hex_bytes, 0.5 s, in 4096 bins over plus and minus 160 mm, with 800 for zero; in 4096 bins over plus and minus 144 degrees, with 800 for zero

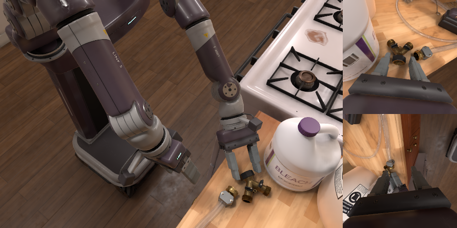R 25 640 275, 43 90 -7, -75 40 53, 60. L 200 744 320, 26 61 -75, -94 0 -33, 52. Camera 777, 0 83 56, 100 0 0

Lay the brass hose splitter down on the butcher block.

8008008008008008005CF9248034318007AB7FF738
